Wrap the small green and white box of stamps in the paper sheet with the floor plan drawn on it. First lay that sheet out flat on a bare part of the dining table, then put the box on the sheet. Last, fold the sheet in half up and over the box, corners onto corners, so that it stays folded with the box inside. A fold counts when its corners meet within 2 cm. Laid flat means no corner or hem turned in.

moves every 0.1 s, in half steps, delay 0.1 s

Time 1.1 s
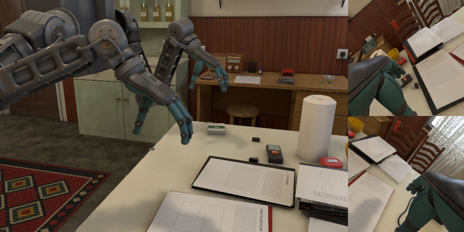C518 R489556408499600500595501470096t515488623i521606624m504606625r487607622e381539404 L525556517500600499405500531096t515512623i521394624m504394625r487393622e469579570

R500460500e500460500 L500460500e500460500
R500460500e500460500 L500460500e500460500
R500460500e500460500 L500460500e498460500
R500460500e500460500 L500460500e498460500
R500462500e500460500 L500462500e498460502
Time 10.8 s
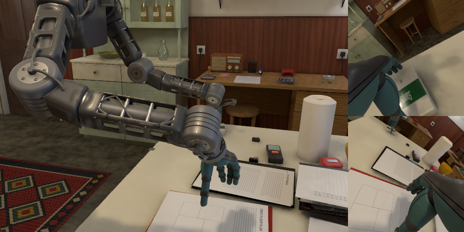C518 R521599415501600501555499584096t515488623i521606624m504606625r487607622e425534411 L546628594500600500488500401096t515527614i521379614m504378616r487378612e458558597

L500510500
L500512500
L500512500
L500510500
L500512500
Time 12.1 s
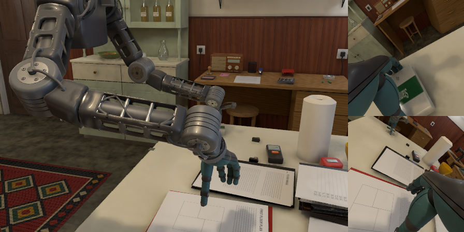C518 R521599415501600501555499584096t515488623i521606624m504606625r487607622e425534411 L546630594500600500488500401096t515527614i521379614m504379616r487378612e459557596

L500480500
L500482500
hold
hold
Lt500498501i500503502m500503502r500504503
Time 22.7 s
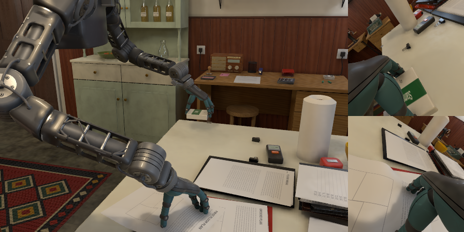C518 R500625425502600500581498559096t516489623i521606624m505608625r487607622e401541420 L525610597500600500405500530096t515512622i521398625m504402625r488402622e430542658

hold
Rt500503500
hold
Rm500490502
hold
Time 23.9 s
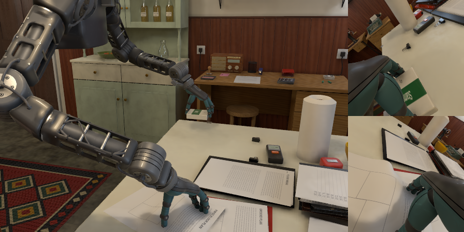C518 R501625426502600501581498559096t516491623i521606624m504606625r487607622e401541420 L525610597500600500405500530096t515512622i521398625m504402625r488402622e430542658

R490496500t499502501
R487482504499498504500m500493501
R482468509499494504500t500498501m500499501 Lt499493501r500503500
R475466520500486502500t500496500m500507500
R462478535500474500500m500508499
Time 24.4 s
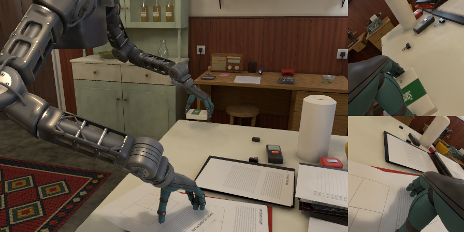C518 R497620427500600500579499562096t515490624i521606624m504598627r487607622e398537418 L524610597500600500405500530096t516512623i521398625m504402625r488402622e430542658

R451490545500466500500m500506499
R448494549500464500500m500503499
R448496549500464500500
R450496549502464500500
R448496549502466500500
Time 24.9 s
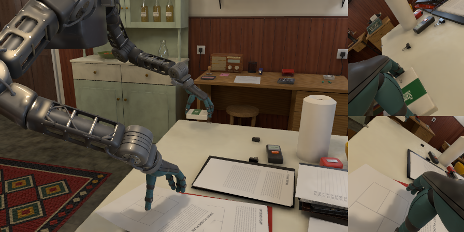C518 R484618439501600500556499583096t515488623i521606624m504606625r487607622e392532417 L524610597500600500405500530096t516511623i521398625m504402625r487402622e430542658

R448494549500466500500
R453504544500468502500
R467520531500476500500
R481536519502486500500 Lt497494501
R493544509
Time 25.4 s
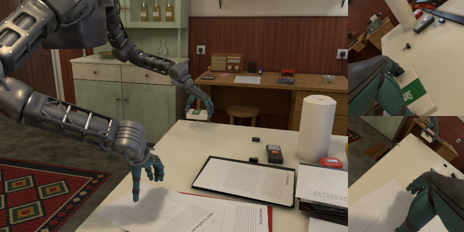C518 R473620450501600501532499595096t515488623i521606624m504606625r487607622e390531416 L524610597500600500405500530096t516511623i521398625m504402625r487402622e430542658

R500542502500498500500
R500532500
R500522500
R500516500
R500510500
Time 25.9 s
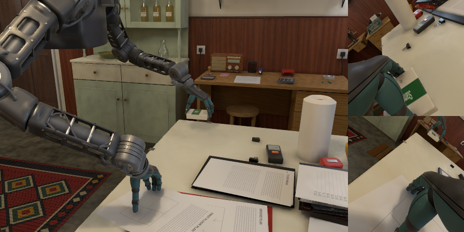C518 R472628451501600501530499595096t515488623i521606624m504606625r487607622e392535419 L524610597500600500405500530096t516512623i521398625m504402625r487402622e430542658

hold
hold
hold
Re512492486
R500508500e525474467
Rt501500500e537462455
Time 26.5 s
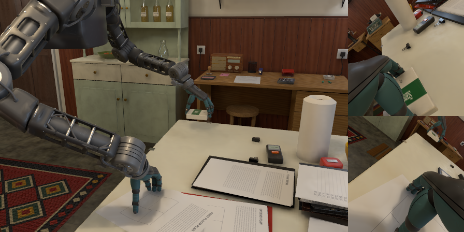C518 R472628451501600502530498595096t515488623i521606624m504606625r487607622e394532416 L524610597500600500405500530096t516512623i521398625m504402625r487402622e430542658

Re541460456
Rm499501501e543460458
Re546462462
Re545464468
Re545466472
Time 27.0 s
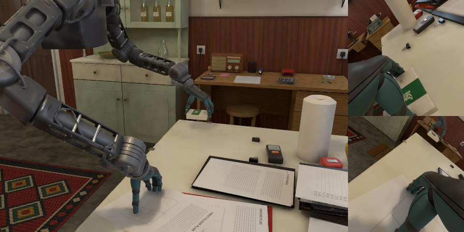C518 R472628451501600502530498595096t515487623i521606624m505606625r487607622e406521405 L524610597500600500405500530096t516512623i521398625m504402625r487402622e430542658

Re544468476
Rt500501500e541474482
R497508504500504502500
R498506512500510502500m498502501
R501508522498520502500t500501500
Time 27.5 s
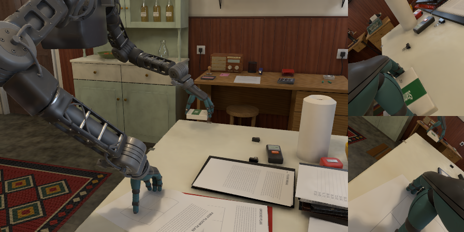C518 R473628451501600502532498595096t515487622i521606624m504606625r487607622e413515401 L524610597500600500405500530096t516512623i521398625m504402625r487402622e430542658

R501508531498526502500
R503508535498528502500
R503508535498530502500m500500501
R505508535500530502500t501501500
R505508535500528502500t501502500e478528515
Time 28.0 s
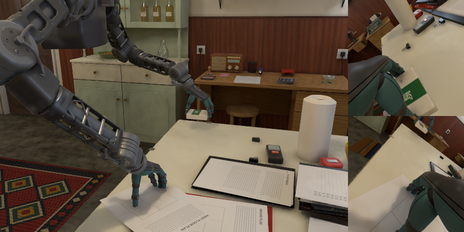C518 R474629459502600501554498584096t515488623i521606624m503607626r487607622e415515401 L524610597500600500405500530096t516512623i521398625m504402625r487402622e430542658

R507506535500528502500m501500500e443550532
R507506535500530502500t501503501m501499500
R509506532500532502500
R509506532500532502500m501498500
R511506532500530502500t502504501
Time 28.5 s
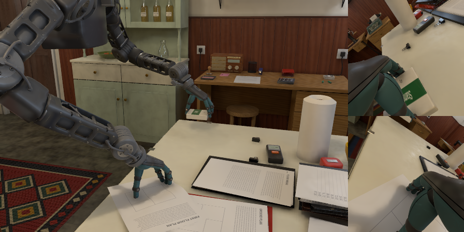C518 R477629468502600501574498568096t514488622i521606624m504607625r487607622e396530414 L524610597500600500405500530096t516512623i521398625m504402625r487402622e430542658

R511506532500530502500
R511506534500530502500t502504501
R509506536500532500500m500497501
R511506536500532500500
R511506536500530500500t502503501m500496501
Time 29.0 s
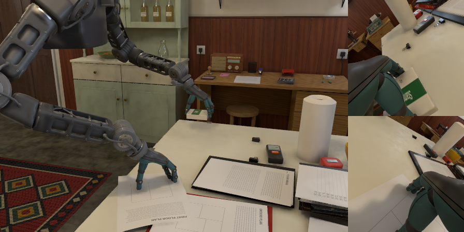C518 R480629476501600501589498545096t515489623i521606624m504608625r487607622e381544438 L524610597500600500405500530096t516512623i521398625m504402625r487402622e430542658

R513506534500530500500
R515506535500530500500m501496501e482532605
R519506535500530502500m501496501e495526590
R521504534500530502500t502504501e504522580
R525506534500530500500e509520576
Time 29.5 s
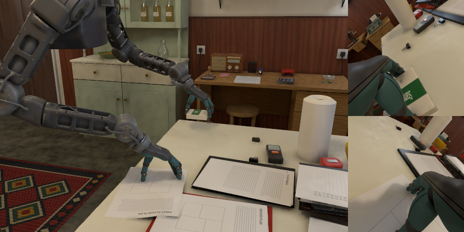C518 R484629485501600500598499520096t516489623i521606624m504606625r487607622e378552463 L524610597500600500405500530096t516512623i521398625m504402625r487402622e430542658

R527506534500530500500e513520573
R524506528500526502500e515516561
R519506523500522500500e513510546
R510504514500514500500
Rm500499500
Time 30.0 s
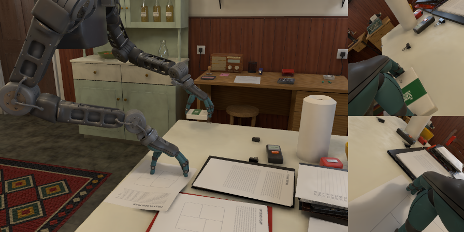C518 R490629492502600500600498497096t516490623i521606624m505605626r487607622e381555477 L524610597500600500405500530096t516512623i521398625m504402625r487402622e430542658

hold
hold
Rt500501500m499499500
hold
hold
hold
Rm500499501
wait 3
Rm500499500
Rt500502500m500500499
Rm500501500
hold
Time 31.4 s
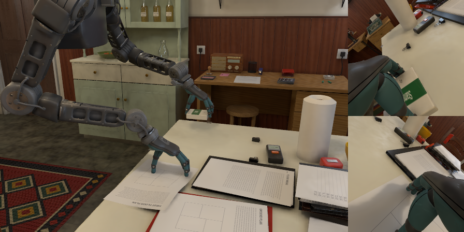C518 R491629493501600500600499496096t516491623i521606624m504607625r487607622e381555477 L524610597500600500405500530096t516512623i521398625m504402625r487402622e430542658

hold
Rm500499500
Rt499501501
hold
R498504498m500499500
Rt500501500
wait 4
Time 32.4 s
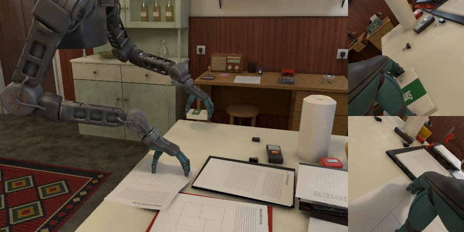C518 R491629493501600500600499496096t515491623i521606624m504607625r487607622e381555477 L524610597500600500405500530096t516512623i521398625m504402625r487402622e430542658

hold
hold
hold
hold
hold
Rt499501500
hold
hold
Rm501499501
hold
hold
hold
Rm500499500
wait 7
Rt500501500
hold
hold
Rt500502501m500498500
hold
hold
Rt500501500
Rm499499501
hold
hold
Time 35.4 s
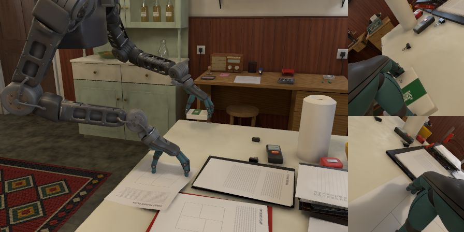C518 R491629493501600500600499496096t515491623i521606624m504606625r487607622e381555477 L524610597500600500405500530096t516512623i521398625m504402625r487402622e430542658

hold
Rm500499500
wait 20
Rt501501501
Rm501500500
Rt501501500
hold
hold
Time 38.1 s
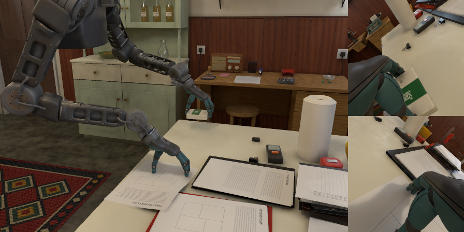C518 R491629493501600500600499496096t516491623i521606624m504606625r487607622e381555477 L524610597500600500405500530096t516512623i521398625m504402625r487402622e430542658

hold
Rt500502501
Rm499500500
hold
Rt500501500
hold
hold
Rm500499501
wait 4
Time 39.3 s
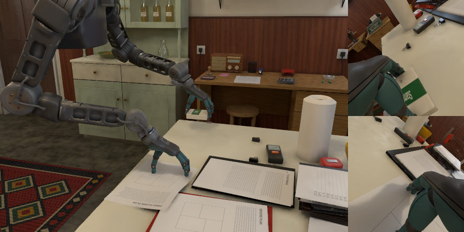C518 R491629493502600500600498496096t515491623i521606624m504606625r487607622e381555477 L524610597500600500405500530096t516512623i521398625m504402625r487402622e430542658

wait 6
Rm500500499
hold
hold
hold
R498508498m500500501e501502492
R500510500e504502484
R502510510e511506483
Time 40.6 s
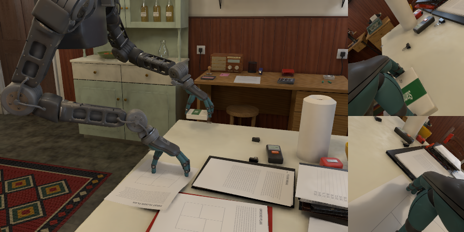C518 R491629493502600500600498496096t515491622i521606624m504606625r487607622e381556476 L524610597500600500405500530096t516512623i521398625m504402625r487402622e430542658

R508512526e518510485
R516510545e528516488
R519510560t503502501e536518489
R520510566t504502501e542520490
R521510564t504501501e546520489
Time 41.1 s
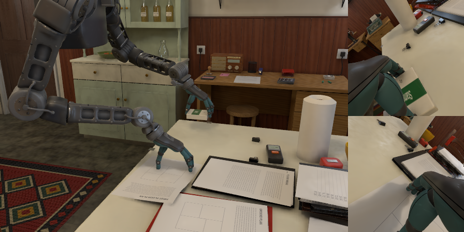C518 R496629504502600499600498496096t513491623i521606624m503606625r487607622e389559473 L524610597500600500405500530096t516512623i521398625m504402625r487402622e430542658

R521510564t505501501e550520489
R521510564502502500500t505501500m502501500e554520490
R520510566e558520492
R520510566t505501500e563518495
R523510564t504502501e565514496
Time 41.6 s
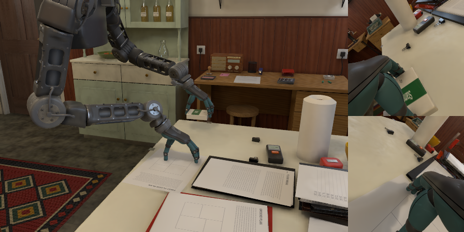C518 R502629521501600500600499495096t515491622i521606624m504607625r487607622e403565471 L524610597500600500405500530096t516512623i521398625m504402625r487402622e430542658

R521510560e567512498
R517510549e557508498
R511510536t504501501e545506497
R503510521e527502498
Rt504501500
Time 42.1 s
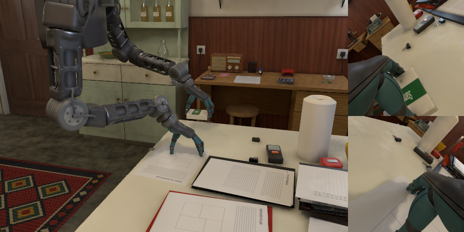C518 R507629532501600500600499496096t516491623i521606624m505606625r487607622e417567471 L525610597500600500405500530096t516512623i521398625m504402625r487402622e430542658

R496510501
Rm500502501
hold
Rt502501501
Rm500501500
Rt501501501
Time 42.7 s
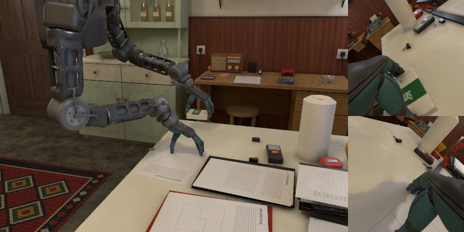C518 R507629533502600500600498496096t517491623i521606624m504606626r487607622e417567470 L524610597500600500405500530096t516512623i521398625m504402625r487402622e430542658

Rt501500500
Rt500500499
hold
hold
Rm500501499
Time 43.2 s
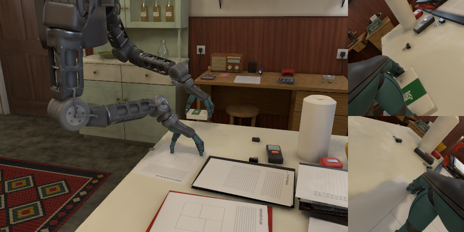C518 R506629533502600500600498496096t517491622i521606624m504607626r487607622e417567471 L524610597500600500405500530096t516512623i521398625m504402625r487402622e430542658

hold
hold
Rm500501500
hold
hold
Rt500501500m500500501
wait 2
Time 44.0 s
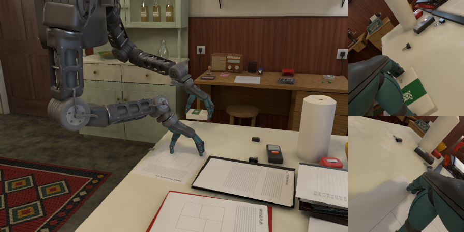C518 R506629533501600500600499496096t517491622i521606624m504607625r487607622e417567471 L524610597500600500405500530096t516512623i521398625m504402625r487402622e430542658

hold
hold
hold
Rt499501501
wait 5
Rm501500500
hold
Rt499501500
hold
hold
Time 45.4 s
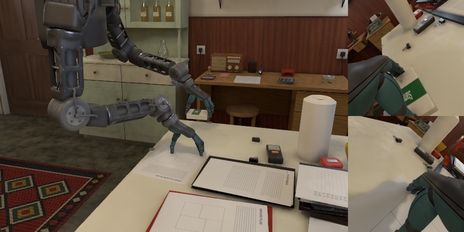C518 R507629533501600500600499495096t516491623i521606624m504606625r487607622e417567471 L524610597500600500405500530096t516512623i521398625m504402625r487402622e430542658

hold
Rm501499501
hold
hold
hold
hold
Rt498501500
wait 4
Rm501499500
hold
hold
R496496497e508500487
R495480495e507500481
R494452483t499498501e496498475
R490434472t500496501m499500500e484494469
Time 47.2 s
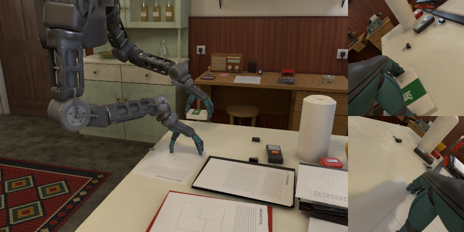C518 R506626532501600500600499495096t515492623i521606624m505606625r487607622e417567467 L524610597500600500405500530096t516512623i521398625m504402625r487402622e430542658

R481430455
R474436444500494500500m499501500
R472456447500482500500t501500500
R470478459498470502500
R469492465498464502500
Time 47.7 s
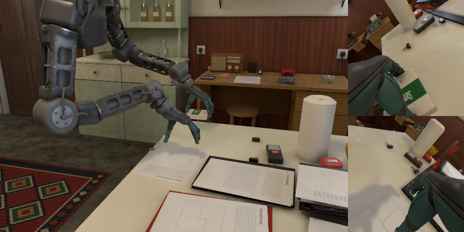C518 R500611520501600500600499504096t515488623i521606624m504606626r487607622e411562451 L524610597500600500405500530096t516512623i521398625m504402625r487402622e430542658

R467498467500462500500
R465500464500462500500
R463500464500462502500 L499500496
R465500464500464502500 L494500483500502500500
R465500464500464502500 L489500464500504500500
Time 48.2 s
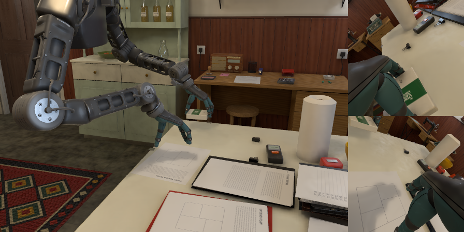C518 R491610511501600500592499539096t515488623i521606624m504607626r487607622e412551428 L524610596500600500405500531096t516512623i521398625m504402625r487402622e430543658

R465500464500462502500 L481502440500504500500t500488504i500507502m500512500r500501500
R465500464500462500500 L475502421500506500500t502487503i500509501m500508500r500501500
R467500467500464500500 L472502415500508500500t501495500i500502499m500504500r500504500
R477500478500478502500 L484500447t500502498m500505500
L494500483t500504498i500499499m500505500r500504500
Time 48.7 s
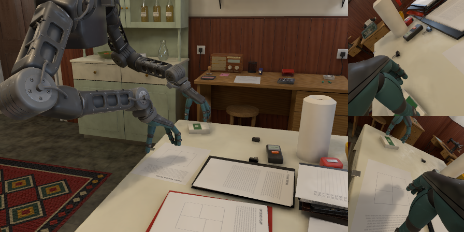C518 R482610502501600499575500567096t515488623i521606624m504607626r487607622e417535412 L519610579500600500407500536071t515497626i521407626m504417625r488407622e430550650

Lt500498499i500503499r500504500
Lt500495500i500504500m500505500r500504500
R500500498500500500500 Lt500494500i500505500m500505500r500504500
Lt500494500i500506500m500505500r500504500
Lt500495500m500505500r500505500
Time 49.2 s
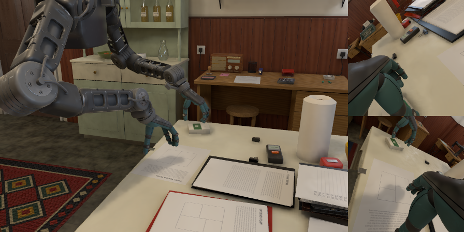C518 R481609501500600500574500567096t515488623i521606624m504607626r487607622e417535412 L519610578500600500407500536062t515495624i521411625m504425625r488413622e430550650

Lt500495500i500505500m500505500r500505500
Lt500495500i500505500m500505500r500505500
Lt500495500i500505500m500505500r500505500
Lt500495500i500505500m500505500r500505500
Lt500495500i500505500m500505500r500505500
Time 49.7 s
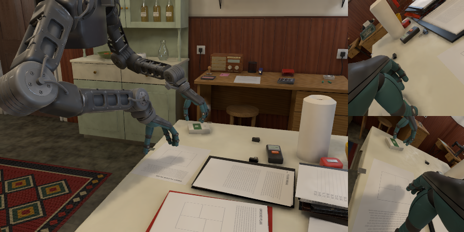C518 R481609502500600500574500567096t515488623i521606624m504607626r487607622e417535412 L519610578500600500407500536047t515487624i521419625m504432625r488421622e430550650

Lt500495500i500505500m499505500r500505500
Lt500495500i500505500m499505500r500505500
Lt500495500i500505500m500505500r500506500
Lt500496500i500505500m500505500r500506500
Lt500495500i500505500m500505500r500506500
